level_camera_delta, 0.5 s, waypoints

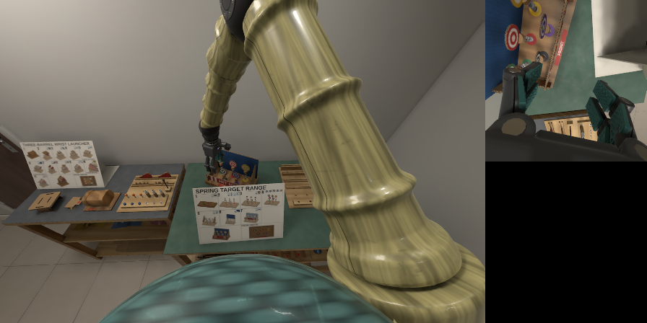R -140 609 580, 0 100 -1, -38 -1 -93, 80. Base. Camera 1665, 0 71 70, 100 0 0

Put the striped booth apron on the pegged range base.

R497495500500500500532 B500500500
